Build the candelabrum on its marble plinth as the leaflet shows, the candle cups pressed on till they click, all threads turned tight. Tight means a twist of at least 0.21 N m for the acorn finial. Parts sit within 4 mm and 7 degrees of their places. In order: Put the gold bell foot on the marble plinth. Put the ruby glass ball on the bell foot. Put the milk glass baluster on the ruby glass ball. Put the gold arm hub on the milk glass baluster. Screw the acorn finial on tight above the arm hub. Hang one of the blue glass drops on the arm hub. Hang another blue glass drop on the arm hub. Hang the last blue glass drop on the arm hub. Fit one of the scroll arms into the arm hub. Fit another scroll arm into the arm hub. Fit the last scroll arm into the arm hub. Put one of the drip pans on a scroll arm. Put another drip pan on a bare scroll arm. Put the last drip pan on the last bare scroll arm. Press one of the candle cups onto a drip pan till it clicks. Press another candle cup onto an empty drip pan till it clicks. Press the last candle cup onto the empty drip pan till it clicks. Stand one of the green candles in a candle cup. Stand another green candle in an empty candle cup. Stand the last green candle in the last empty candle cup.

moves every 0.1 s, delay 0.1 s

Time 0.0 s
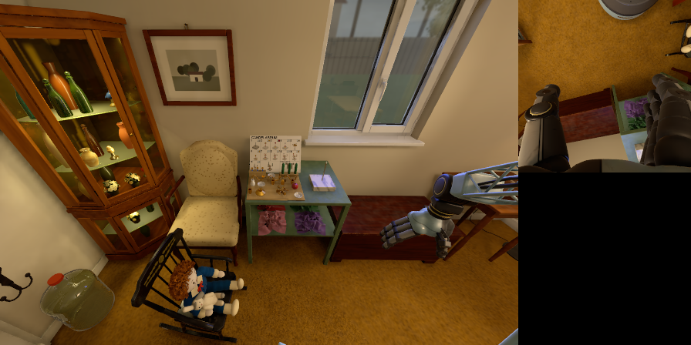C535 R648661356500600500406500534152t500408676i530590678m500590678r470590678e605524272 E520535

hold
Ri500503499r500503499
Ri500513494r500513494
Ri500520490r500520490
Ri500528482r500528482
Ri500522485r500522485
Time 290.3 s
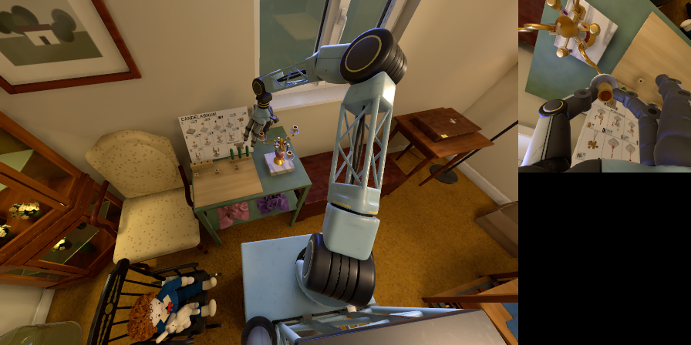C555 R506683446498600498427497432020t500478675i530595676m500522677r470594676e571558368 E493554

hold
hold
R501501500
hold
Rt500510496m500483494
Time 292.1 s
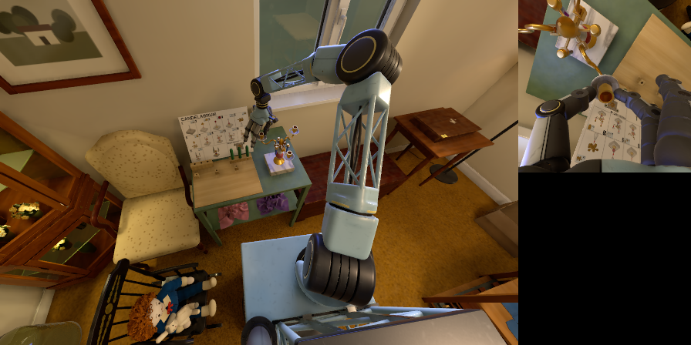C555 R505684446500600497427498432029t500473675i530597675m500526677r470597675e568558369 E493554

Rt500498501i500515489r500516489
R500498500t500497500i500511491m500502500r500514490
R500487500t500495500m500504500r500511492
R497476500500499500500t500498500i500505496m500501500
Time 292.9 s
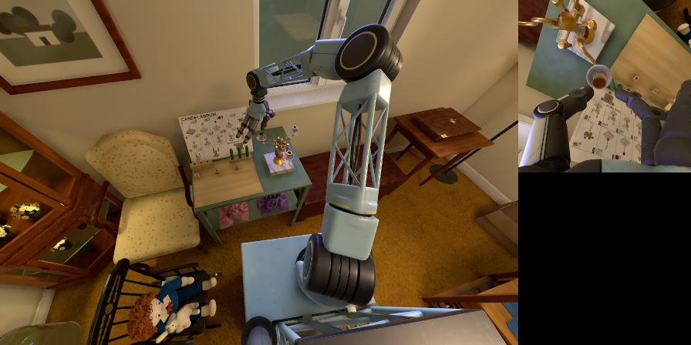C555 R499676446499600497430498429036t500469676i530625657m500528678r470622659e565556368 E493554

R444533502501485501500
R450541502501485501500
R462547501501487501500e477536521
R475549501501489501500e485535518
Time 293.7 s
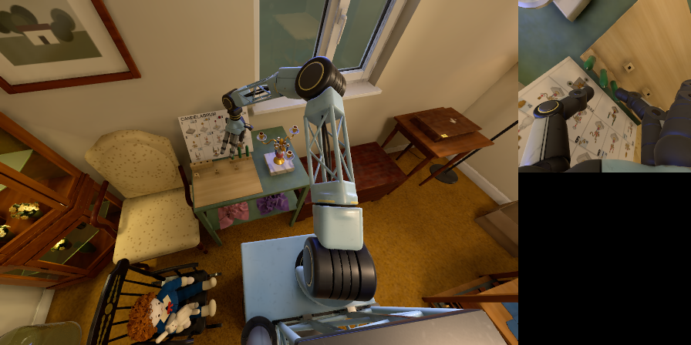C555 R470703447499600497453497412036t500469676i530625657m500528678r470622659e547578382 E493555

R501503500
hold
hold
hold
R500500500500499500500
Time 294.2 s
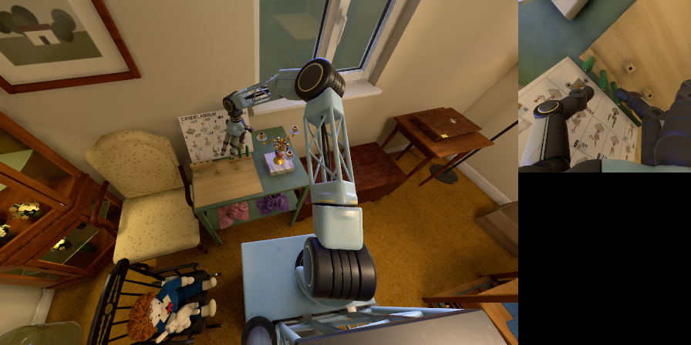C555 R470705447499600498453498412036t500469676i530625657m500528678r470622659e547579382 E493554

hold
hold
R500510500
R500520500
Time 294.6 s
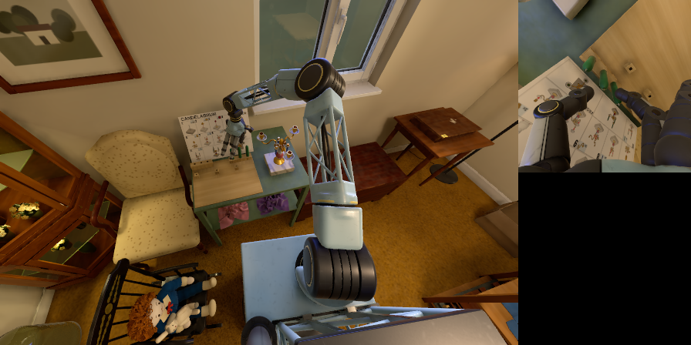C555 R470705448499600498454498411036t500469676i530625657m500528678r470622659e547579382 E493554

R500527500
R501527500
R501527499
R500527500t500502500m500499500r500503497
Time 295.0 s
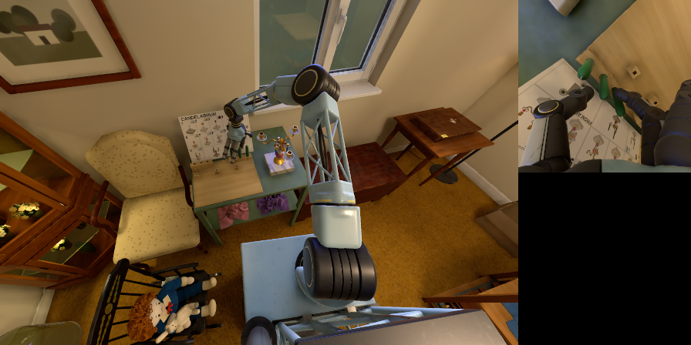C555 R471715447499600498454497411036t500469676i530625657m500528678r470622659e545584385 E493554

R499525500t500505500m500495500
R500521500t500508500m500492500
R500511500t500510500m500490500r500503497
Rt500504499i500499501m500494498r500502498
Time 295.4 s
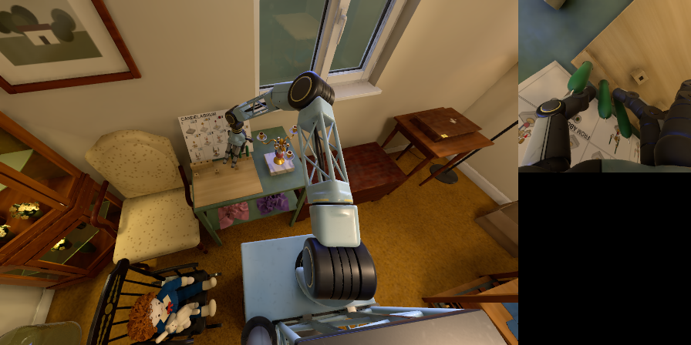C555 R471725448499600498454497411025t500474676i530625657m500523678r470621660e544590386 E493554

Rt500501500i500500499m500500501r500503497
R501500500t500501500m500499500
Rt500509497i500498501m500488496r500502498
Rt500515494i500497503m500477490r500498501
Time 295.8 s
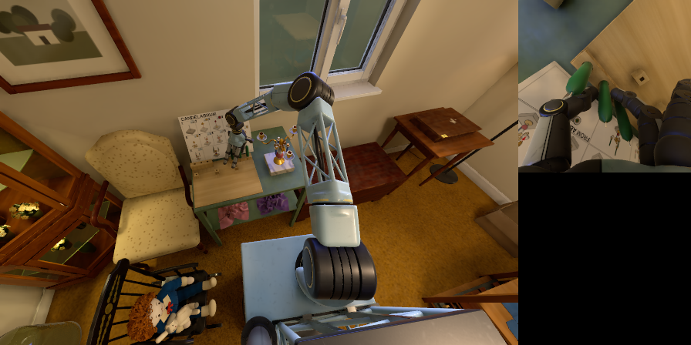C555 R471725447499600498454498411019t500478676i530621660m500520678r470620661e544590387 E493554

Rt500518493i500495504m500473488r500495504
Ri500494505r500493505
Ri500493505r500495504
Ri500493505r500497502
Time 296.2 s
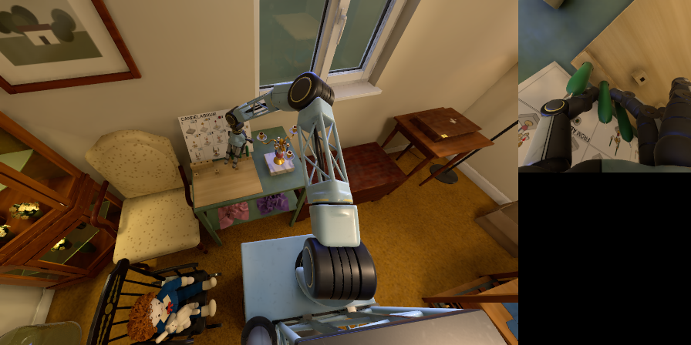C555 R471725447499600498454498411014t500480675i530614666m500517677r470610669e544590387 E493554

Ri500494504
Ri500494504r500500499
hold
R500495500e505498499
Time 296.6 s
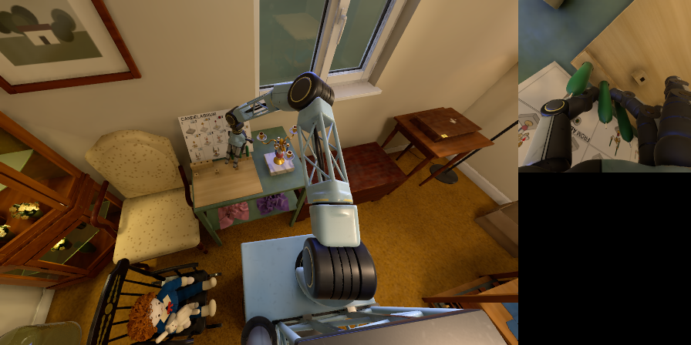C555 R471725447499600498454498411014t500480675i530607671m500517677r470605672e544590387 E493554

R500488500
R500477500
R500467500
R502455500500501500500
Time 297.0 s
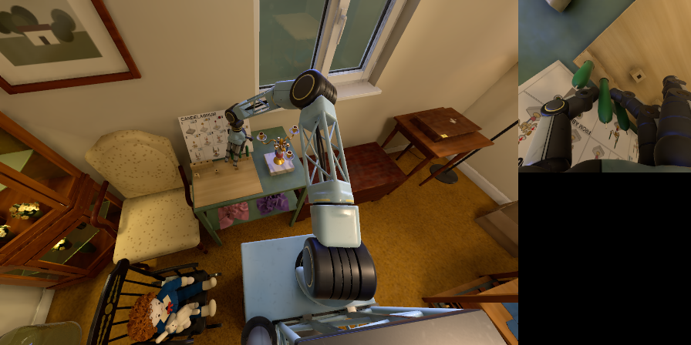C555 R471719447499600498454498411014t500480675i530605672m500517677r470602674e545588386 E493554

R506443501500503500500
R510436502500504501500e516464484
R516434502499506500500e520465482
R524436503499507500500
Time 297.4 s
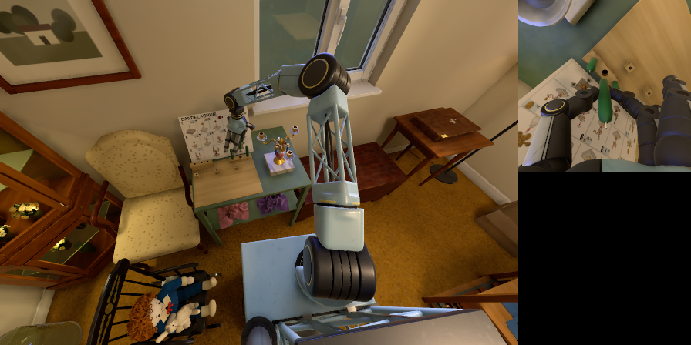C555 R473697448498600499451498413014t500480675i530605672m500517677r470602674e549575381 E493554

R530439505499508500500
R537444506499508500500
R544450507499508500500
R551457508499508500500
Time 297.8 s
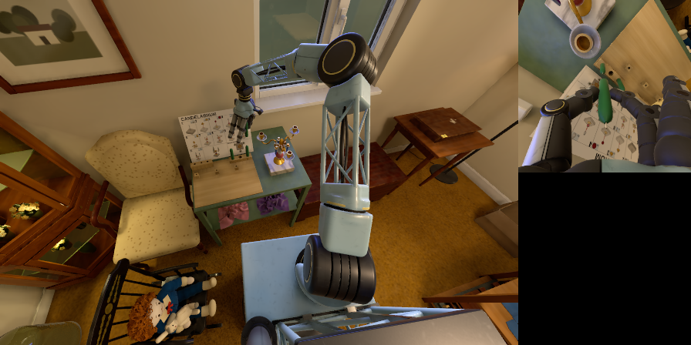C555 R486673450498600499441497419014t500480675i530605672m500517677r470602674e558561372 E493554

R556463508499508500500
R560470508499508500500e533486483
R563476509499508500500
R565481510499508500500
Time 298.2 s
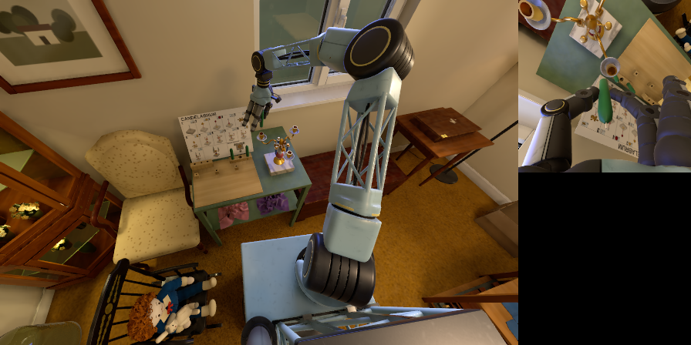C555 R509659453497600498433497426014t500480675i530605672m500517677r470602674e570552364 E493554

R566484510499508500500
R565489510500507500500
R567494510500507500500
R562504509500506500500e528506494
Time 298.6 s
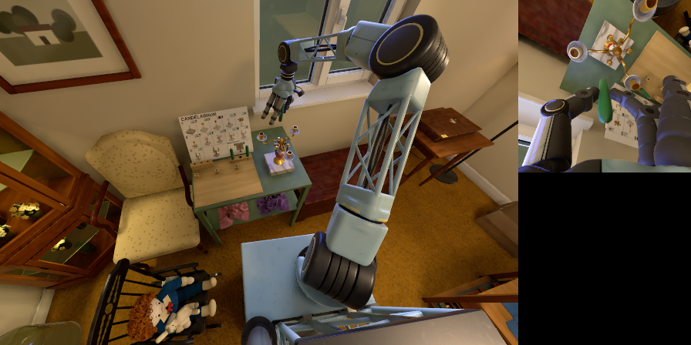C555 R535653457496600498426496433014t500480675i530605672m500517677r470602674e582550358 E493554

R553517508
R536525505500502500500
R519524502
R505516500
